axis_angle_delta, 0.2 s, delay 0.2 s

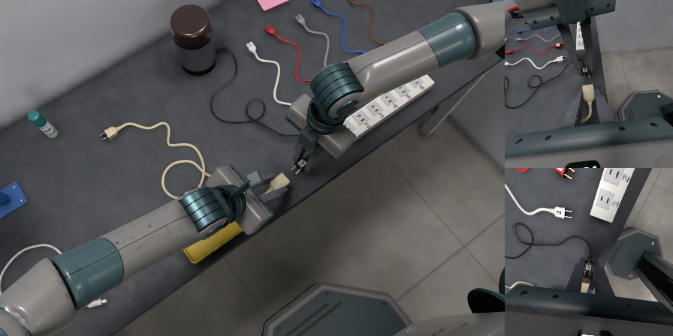R 502 -139 53, -2 15 -99, -98 -18 0, 21. L 494 -53 55, 5 -66 -75, -100 -7 0, 27. Camera 292 141 944, 28 -19 -94, -58 -82 -1

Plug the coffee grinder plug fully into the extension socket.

right position: -0.3 1.3 0.1; rotation: 0.00 0.01 -1.00 6.0; gripper: 0.1
left position: 0.0 0.0 0.0; gripper: 0.0
